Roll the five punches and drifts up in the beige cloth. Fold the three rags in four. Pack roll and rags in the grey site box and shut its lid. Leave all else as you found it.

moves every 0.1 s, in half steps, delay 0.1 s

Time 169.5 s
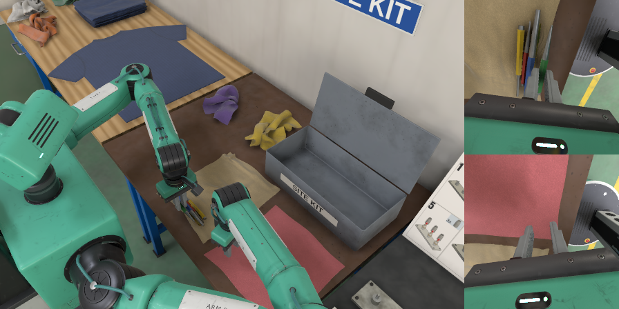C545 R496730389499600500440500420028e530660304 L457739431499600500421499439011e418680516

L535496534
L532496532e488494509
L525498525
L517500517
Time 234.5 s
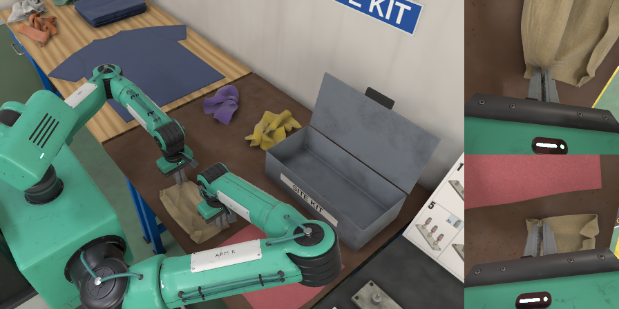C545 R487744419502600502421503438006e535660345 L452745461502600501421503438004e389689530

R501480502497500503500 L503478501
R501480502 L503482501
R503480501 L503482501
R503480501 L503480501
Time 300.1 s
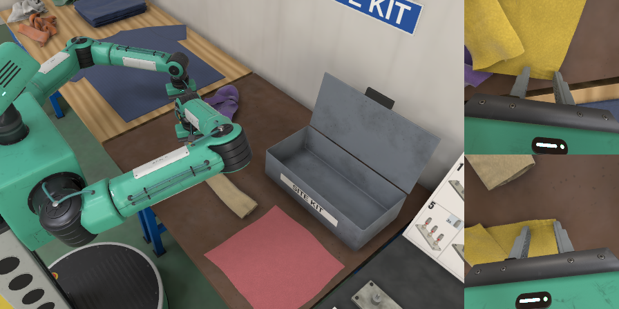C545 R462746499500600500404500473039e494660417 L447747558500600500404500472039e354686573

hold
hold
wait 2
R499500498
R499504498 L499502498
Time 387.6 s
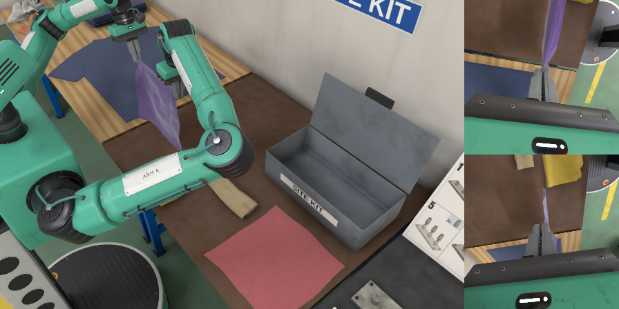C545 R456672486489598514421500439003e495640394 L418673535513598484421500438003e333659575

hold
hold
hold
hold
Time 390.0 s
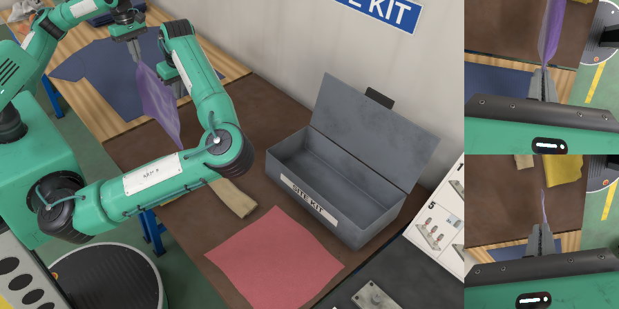C545 R456672486489598513421499439003e495640394 L418673535513598484421500438003e333659575

hold
hold
hold
hold
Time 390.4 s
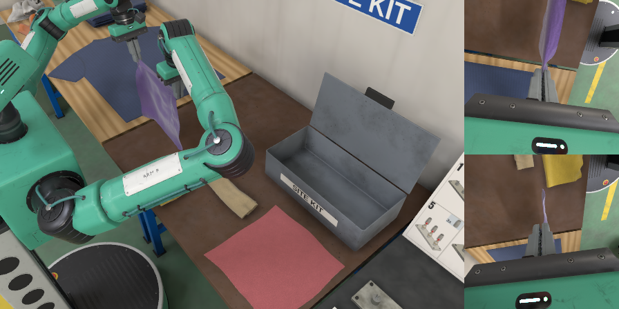C545 R456672486489598513421499439003e495640394 L418673535513598484421500438003e333659575

R493502494 L493502494
R487508490 L487508490e491498499
R483514485 L483514485
R481518484 L483516483
R487518488 L487516488
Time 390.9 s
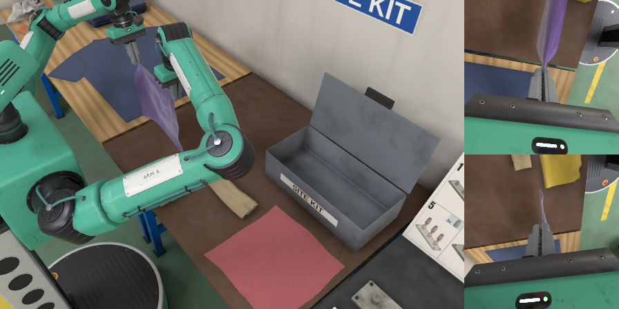C545 R454675484489598513421500439003e495641393 L415676533513598484421500438003e330660575

R495518493 L494516496
R504516500 L505516502
R514516507 L514516509
R521516515e501506508 L521516515
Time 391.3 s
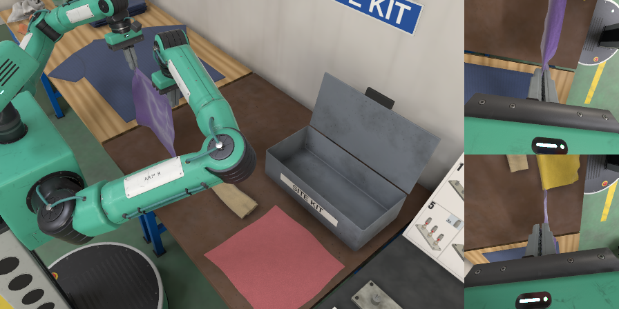C545 R453678483489598513421499439003e496643392 L415679532513598484421500438003e330662576

R525516520 L524516518
R527516519 L525516520
R527518519 L528516521
R530520522 L530518522
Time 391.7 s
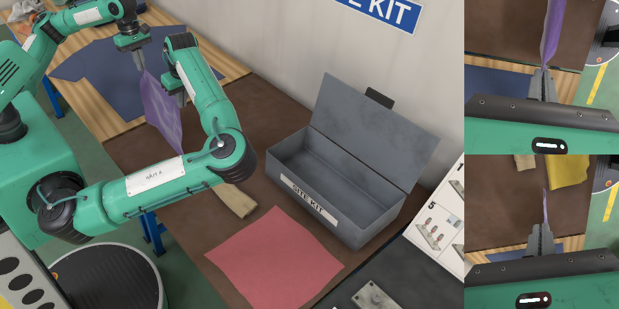C545 R458682488489598513421499439003e496645394 L420683537513598484421500438003e332664576

R531522524 L533520524500500500500
R534524525 L534522525
R536522525 L534524527e521504498
R536524527 L534524527e521506498
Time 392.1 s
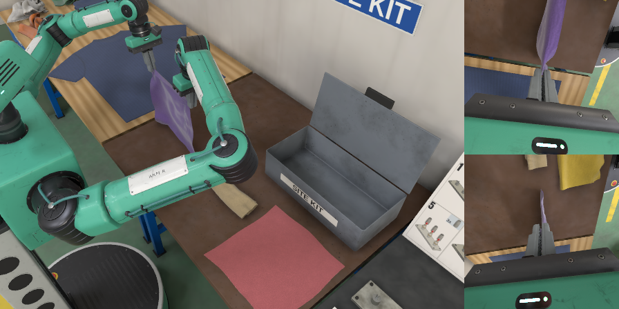C545 R466687494489598513421499439003e497648398 L428688542512598483421499438003e337666576

R534526527 L534524527
R534526525 L534526527
R534528525 L534526527
R534530525 L534528525
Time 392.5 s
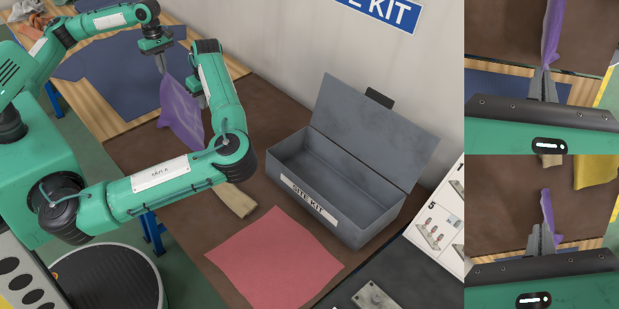C545 R475694501489598513421499439003e497653403 L437695550512598483421499438003e343669575

R534530527 L536530527
R534530525 L534530525
R533530524 L531530524
R527532519 L528530521
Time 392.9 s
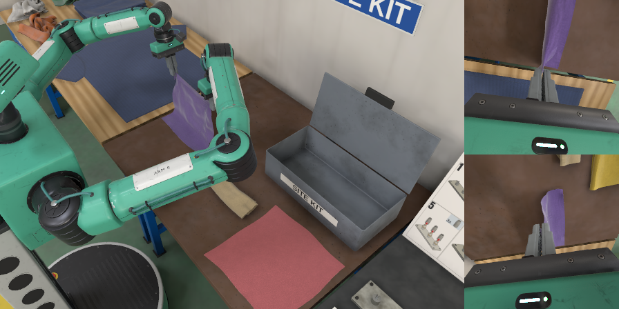C545 R482700506489598513421499439003e497657406 L444701555512598483421499438003e347671575

R524530516e498514516 L524530518
R521532515 L521530515
R520534513 L518532514e516510496
R518536514 L518536514
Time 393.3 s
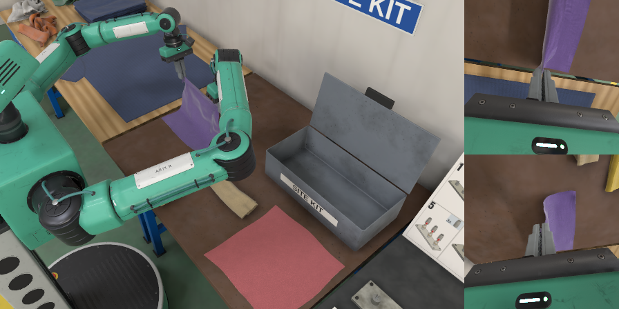C545 R488708511489598513421499439003e497660410 L450709559512598483421500439003e352675574

R516534513 L518534512
R514532509 L514530509
R514528507 L512526508
R509520505 L509518505
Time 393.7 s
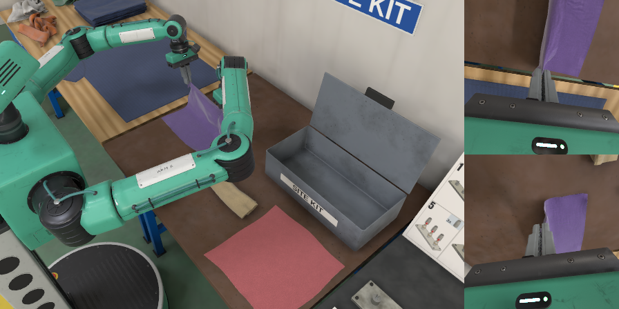C545 R492716514489598513421499439003e497665413 L454717563512598484421500438003e355677573

R503512503 L503512503
L500506500
R499498498 L499500498
hold
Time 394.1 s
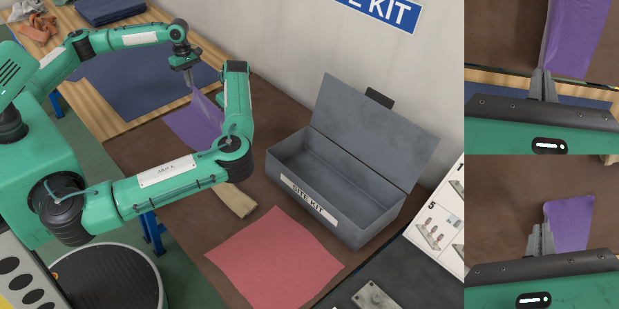C545 R493720515489598513421499439003e497667414 L455720564513598484421500438003e355679573

hold
hold
hold
L500496500
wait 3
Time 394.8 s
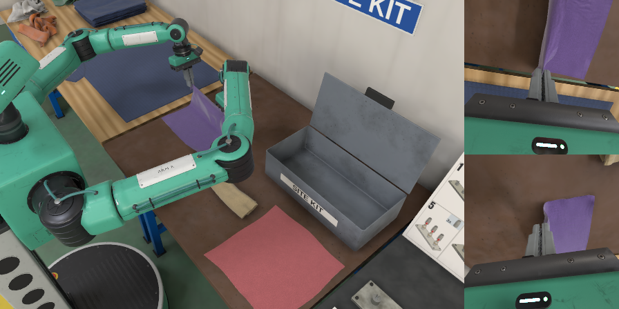C545 R493719515489598513421499439003e497667414 L456720564513598484421500438003e356679573

R493500492503500497500 L491500493
R484502487504500494500 L482502488503500497500
R476502482507502491500 L474502482506500493500
R467504476509502490500 L468504478505498491500
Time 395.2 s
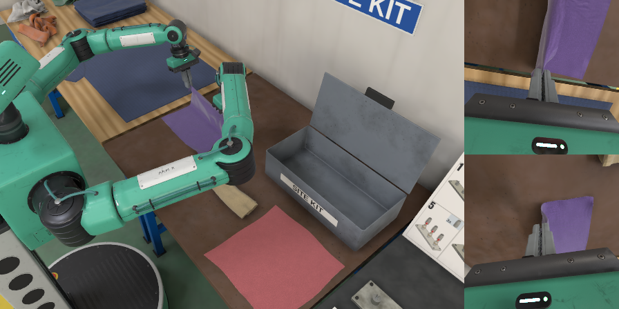C545 R491720514492598516421503439003e497666412 L453721562514598485421502438003e353679573

R464506473509502490500 L464506475505498491500e461502509
R464510473508502488500 L464510475507498491500
R465512477508502488500 L467512476507498491500
R467516476509502490500e505492479 L466516479506498493500
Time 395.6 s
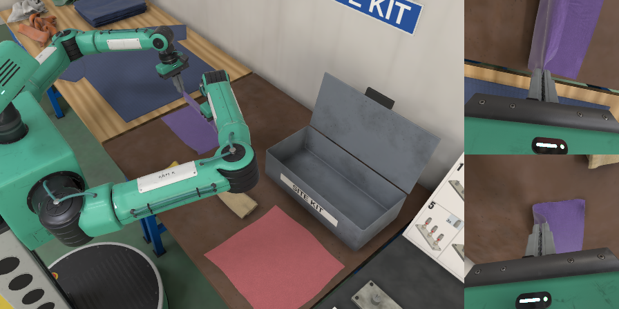C545 R483722509501597523421515441003e499665405 L446723557521597491423511437003e343680576

R467520476509504490500e504498483 L466520479506498493500
R467522476509504490500e504506488 L468524478505498491500
R468526478509502490500e503506490 L470526478507498491500
R470528479508502488500 L470528479508498493500
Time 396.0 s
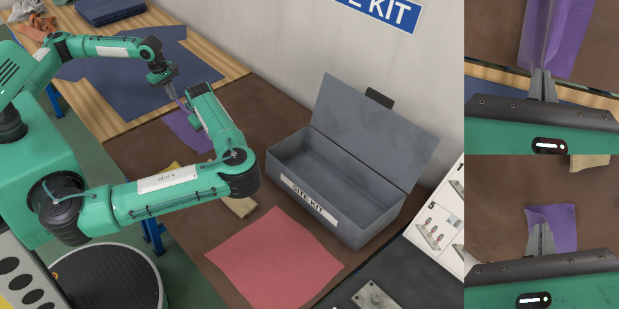C545 R476727504510595529421525444003e500664400 L438728553528596495425519437003e334683577

R470532479508502488500 L471530481508498493500
R474534482509502490500 L474532482507498491500
R476534484507502491500 L477536485505498491500
R479534485505502491500 L482534488504498494500
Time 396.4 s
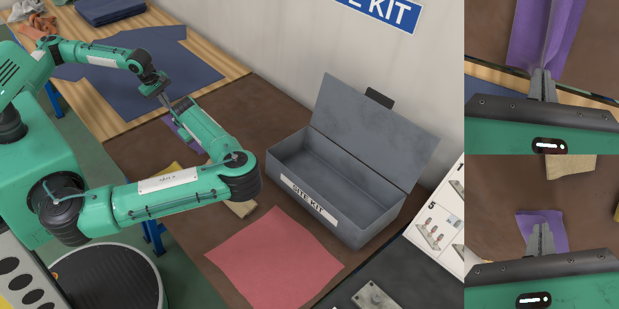C545 R469736500519591536423536448003e501667399 L432737549535594502428528437003e324687577

R485532489506502493500 L487532490504498494500
R492528490506502493500 L491528493504498494500
R493524492504502494500 L493524494503498497500
R496516495503500497500 L496516495504500499500
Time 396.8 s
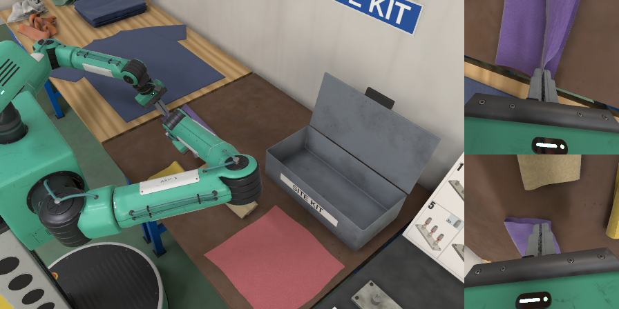C545 R467742498524589539424542450003e501670400 L430743548538592504430532437003e321690577

R499508496501500497500 L499508496502500499500
R499502496
hold
hold
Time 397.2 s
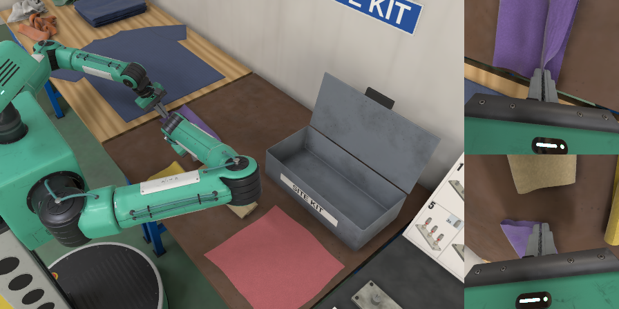C545 R466744498525588539425543451003e501672400 L429745547539592505430533437003e321691577

hold
R499498498502500499505 L499498498500500500505
hold
R499498498500500500512 L499498498500500500513
R499496496 L499496496
R499494496500500500509 L496494495500500500510
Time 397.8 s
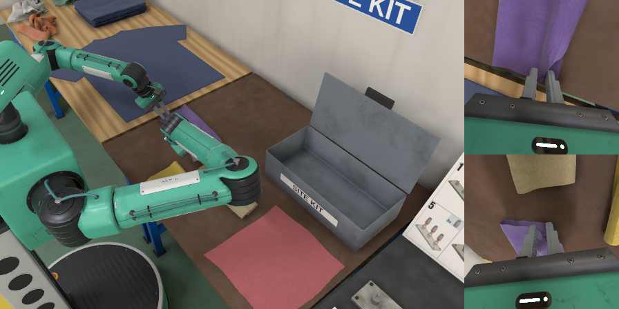C545 R466743498525588540425544451017e501672400 L429745547538592505430533437017e321691577

R496494495 L496494495
R496494495500500500504 L496494495502500499503
R493492492 L493492492
R487488488 L487488490
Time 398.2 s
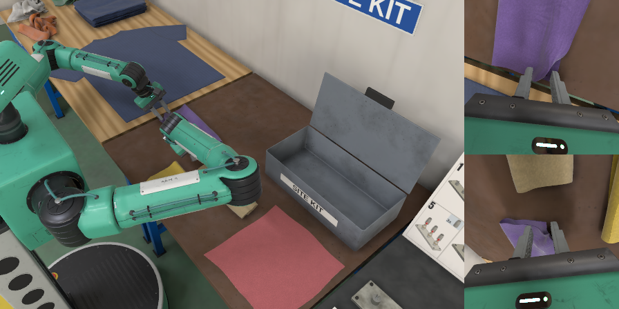C545 R466742497525588539425544451030e501671400 L429744547539592506430533437030e320690577

R483482485 L484482487
R483478485500500500507 L481478484500500500507
R488472492495496504500e498476501 L485472484497498503500e499486503
R493466498486490508500 L494466485493494509503e520476503
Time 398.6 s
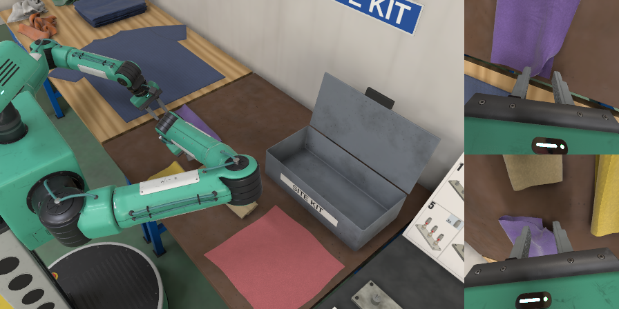C545 R463739495525588540425544451037e501670399 L426741544539592506430533437037e318689577

R496466501481486512500 L501466487492492512500e529480503
R496470501481486512500 L503470490492492512500
R498478501488490507500 L502478493495494509500
R497490499495496504503
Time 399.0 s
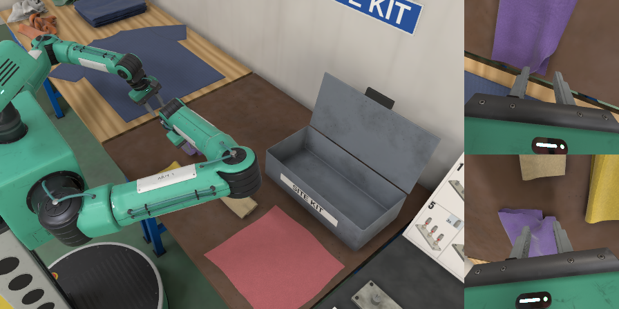C545 R462732495515594530427531439037e500663400 L425734542531595502431524431040e322685577

hold
hold
R499500498
hold
hold
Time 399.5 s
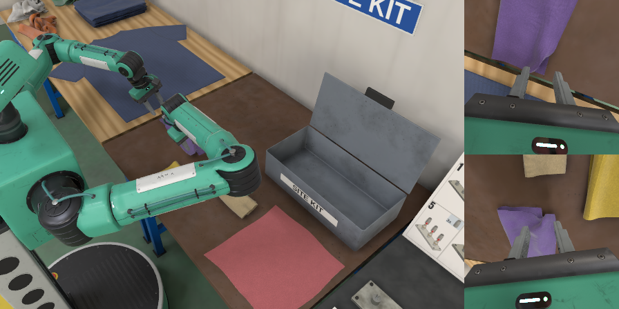C545 R462731495513595528428528437040e500663400 L425733542530595502432523431040e323685577

hold
R503496503498498501500 L499496496498498501500
R507494508494494502500 L497494493497494503500
R513492516493488503500 L497492488494490507500
R518490523490482506500 L496490484492486507500
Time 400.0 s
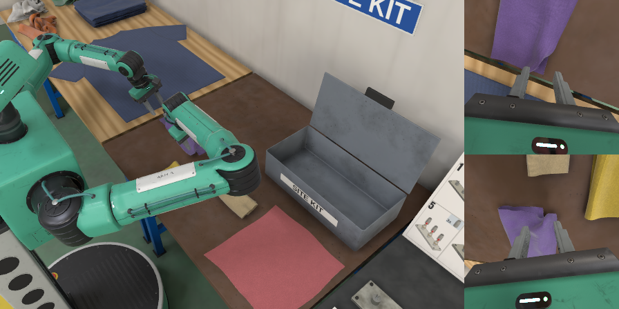C545 R462731496512596526429526435040e500663401 L425732541529596501433521429040e324684577

R521490531487478510500 L495488483491482510500
R525488535487474510500 L495488481489478511500
R525488537487470510500 L496488480490476513500
R524486538487468511500 L496486480490474513503
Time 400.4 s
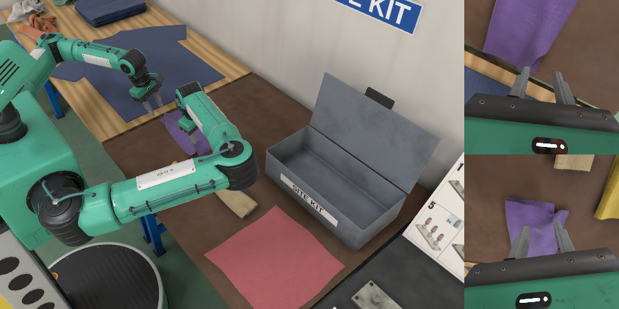C545 R467729503502598518439515422040e499664407 L424730538521598498442511419040e327683577

R522488539487470511500 L498488479491472510500
R519492538489470511500 L501490480492472507500
R515494533493470509500 L505494481495474504500
R512496530497472508500 L509496484497474503500
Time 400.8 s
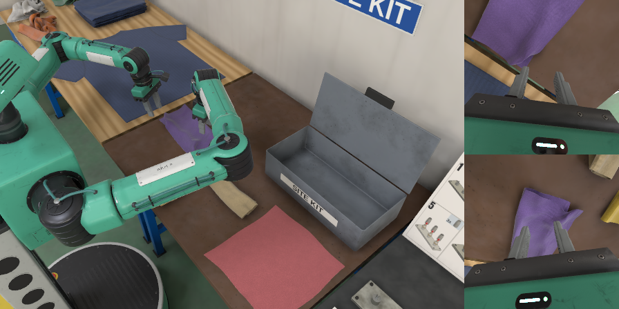C545 R472727512490599507459502409040e496667417 L424728534514599495460501408043e332682577

R508500531498472507500 L512498482498472501500
R502500533498470507500 L516500481499470496500
R501502534500468506500 L519502482500470494500e519496499
R499502537502468506500e472510550 L523502482502470493500e523498498
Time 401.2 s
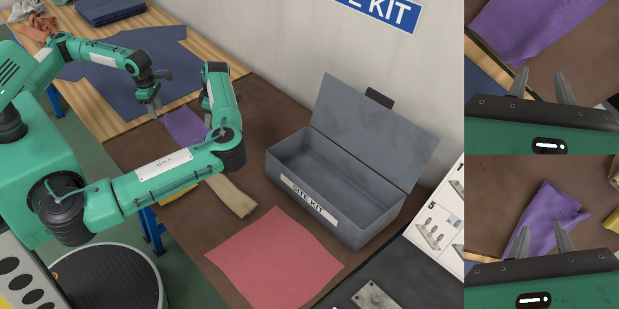C545 R474727521482598501483498401040e491671428 L427728530515599497484499401043e338682577

R499502535502468506500 L525502482501468491500e526504496
R496502534502470506500 L525504482501468491500
R493508531502470506500 L525504482501470491500
R493504526502470506500 L525502486501470491500
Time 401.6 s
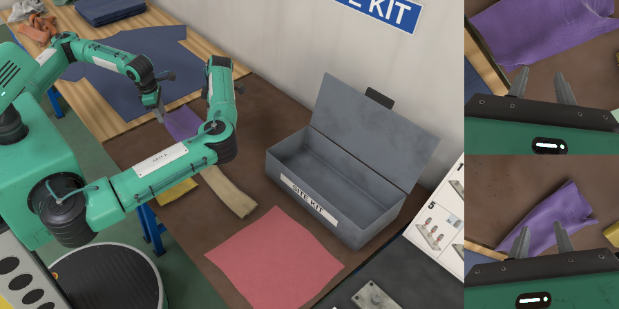C545 R474728528478597497505498400040e486673436 L432729527521598502506500400043e342683576

R490506519502470506500 L523506487499470492500
R486508514502472506500 L522508489499470492500
R484510513501470504500 L525510492500470494500
R483512511501470504500 L528514493500470496500
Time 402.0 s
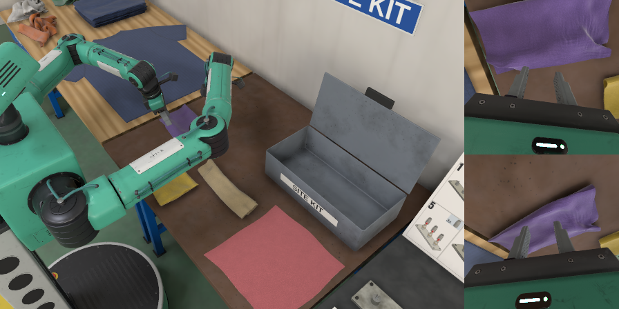C545 R472730534474596493528500404040e480676444 L437731524526596507529499404043e348684575

R480516510501470504500 L528516495501470497500
R479518506499470503500 L529516497501470497500
R482518503498474501500 L527516498503474497500
R484514504498478501500 L523516499504478499500
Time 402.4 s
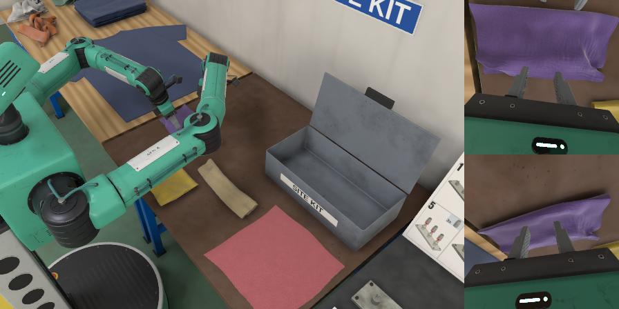C545 R468734536474596486550501413040e475679450 L444735524526596513550499414043e355687572

R487510501498482501500 L516512498502484499500
R491506499498490501500 L510506498502490499500
hold
R499500496500498500500 L501498497
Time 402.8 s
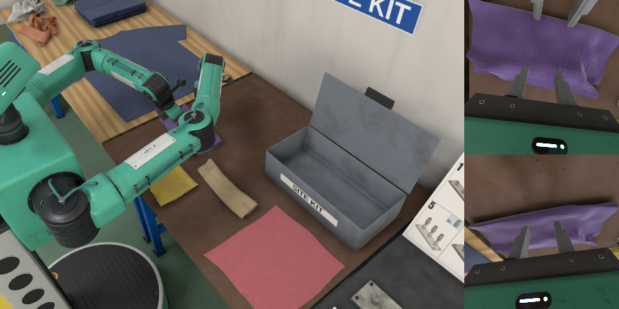C545 R465737538475595481561500421040e470680455 L448738524524595519561500421043e361688570

hold
hold
R499506496 L499506496
R497514497 L498516494
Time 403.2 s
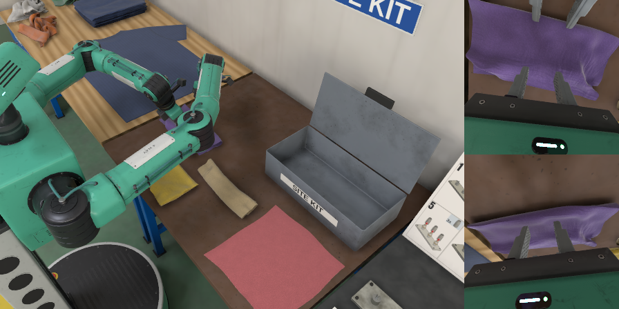C545 R465737538476595481562500421040e470680454 L448738524524595519561500421043e361688570

R496524495 L497526493
R496528495 L497530493
R496524495 L497526493
R497518497 L497518493
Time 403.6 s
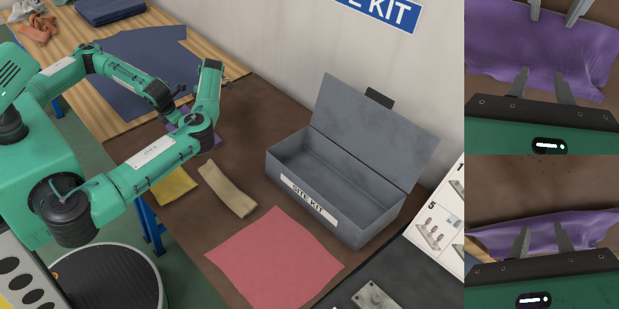C545 R465743537476595481562500421040e470684454 L447744523524595519561500421043e361692570

R497510497 L498508494
hold
hold
hold
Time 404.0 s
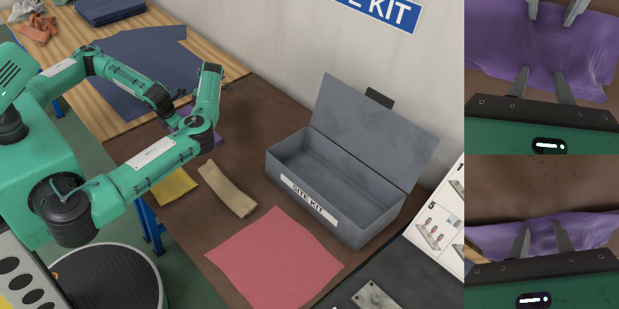C545 R464745537476595481562500421040e470685454 L447746522524595519561500421043e361693570

hold
L499500498
R500502496 L499504498
R500504496 L499506498
R499506498 L501504497
R499506498 L501504497500500500497
